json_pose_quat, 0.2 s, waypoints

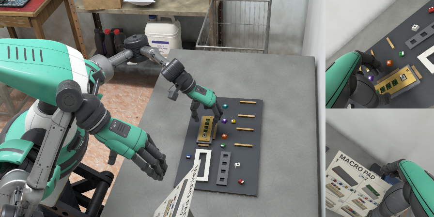R 469 -279 387, 0 0 -100, 100 0 0, 96, tips 15 -12 123, 21 106 124, 4 106 125, -13 107 122, -28 104 102. L 526 226 69, 1 -1 -100, -100 -3 -1, 46, tips 15 -16 125, 24 -77 125, 6 -77 125, -10 -41 66, -21 -40 59. Base. Camera 743 -859 1077, -25 72 -65, 97 24 -10
{"right": {"position": [0.469, -0.279, 0.387], "rotation": [0.001, -0.707, -0.707, 0.000], "gripper": 0.096, "thumb": [0.015, -0.012, 0.123], "index": [0.021, 0.106, 0.124], "middle": [0.004, 0.106, 0.125], "ring": [-0.013, 0.107, 0.122], "little": [-0.028, 0.104, 0.102]}, "left": {"position": [0.526, 0.226, 0.069], "rotation": [0.000, 0.717, -0.697, 0.005], "gripper": 0.046, "thumb": [0.015, -0.016, 0.125], "index": [0.024, -0.077, 0.125], "middle": [0.006, -0.077, 0.125], "ring": [-0.010, -0.041, 0.066], "little": [-0.021, -0.040, 0.059]}, "base": [0.000, 0.000, 0.000]}

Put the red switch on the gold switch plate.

{"left": {"gripper": 0.048, "thumb": [0.015, -0.013, 0.125], "index": [0.023, -0.082, 0.126], "middle": [0.006, -0.073, 0.123], "ring": [-0.010, -0.041, 0.065]}}
